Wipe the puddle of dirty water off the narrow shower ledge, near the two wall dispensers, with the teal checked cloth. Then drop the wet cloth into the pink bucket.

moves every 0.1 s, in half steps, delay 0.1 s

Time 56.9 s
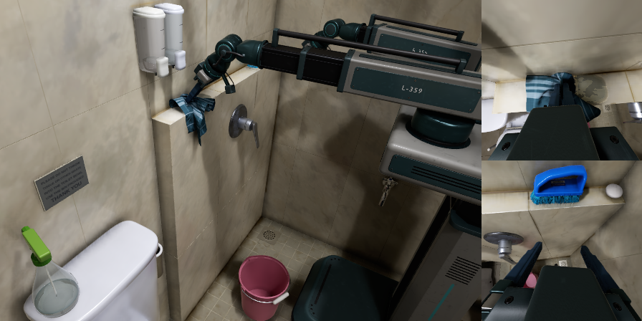C534 R564617599451577542566500575080e613569556 L466619506448580529549500587004e521569478

hold
L505498507
L509498519
L513498530
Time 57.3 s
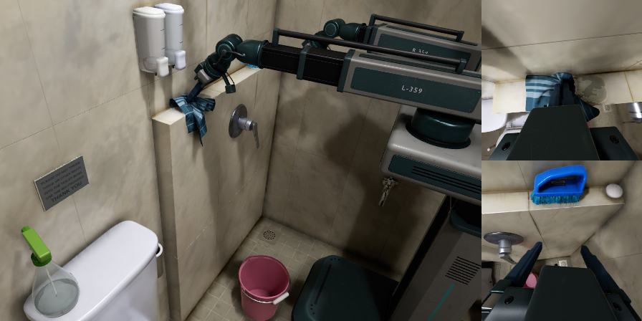C534 R564617599451577542566500575080e613569556 L467619507448580529549500587004e522569478

L514498536
L517498540
L519498537
L521498537
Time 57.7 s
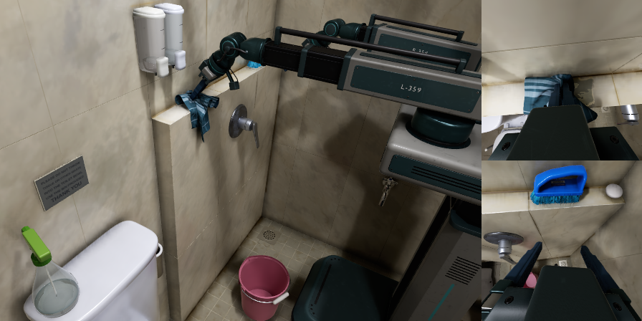C534 R564617599451577542566500575080e613569556 L469619514448581529549500587004e524569484

L523498537
L523498537
L523498537
L521498537
